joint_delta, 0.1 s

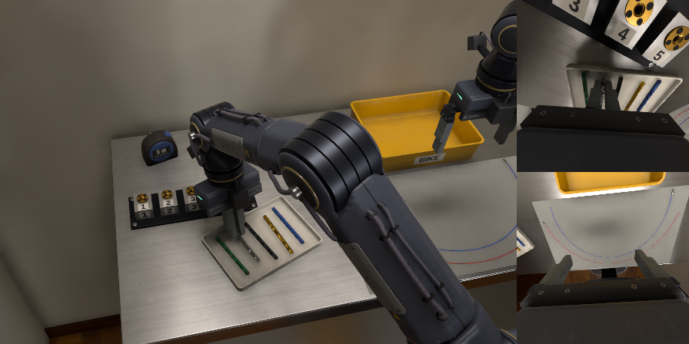R joints -33 35 6 79 -19 80 44, 445 18 1047, 0 0 -100, 0 -100 0, 110. L joints 21 40 -6 72 -15 75 3, 466 432 875, -24 -10 -97, 38 -92 0, 7. Torso joints 478. Camera -109 548 1661, 66 -18 -73, -23 -97 3

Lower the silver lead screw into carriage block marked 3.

R500500500501500500500500 L486465499500496510503493
